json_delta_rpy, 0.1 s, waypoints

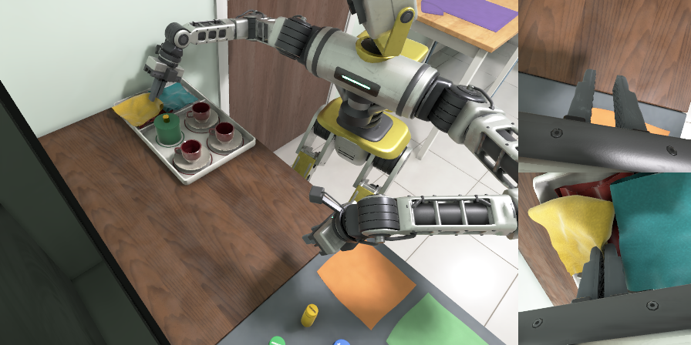R 305 -563 50, 56 -8 -82, -81 13 -57, 3. L 423 115 100, -5 -47 -88, -99 11 0, 21. Base. Camera 813 236 750, -53 -38 -76, -63 78 5

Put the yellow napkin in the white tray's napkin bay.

{"right": {"position": {"x": 0.1, "y": 0.0, "z": -0.5}, "rotation": {"roll": 0.2, "pitch": 0.2, "yaw": 0.0}, "grip": 0.05}, "left": {"position": {"x": -0.5, "y": -0.5, "z": -0.6}, "rotation": {"roll": 0.1, "pitch": 0.2, "yaw": 0.3}}, "base": {"forward": 0.3, "left": 0.0, "turn_left": 0.0}}
